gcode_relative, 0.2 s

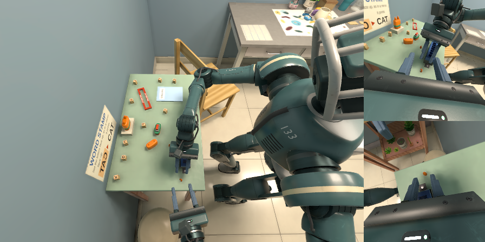R 416 115 56, 3 60 -80, 100 -5 0, 30. L 414 201 128, 24 -93 -28, -97 -25 1, 49. Base. Camera 429 281 744, 0 -50 -86, -100 -4 3

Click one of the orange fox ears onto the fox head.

T1 G91 G1 X0.9 Y9.1 Z-11.6
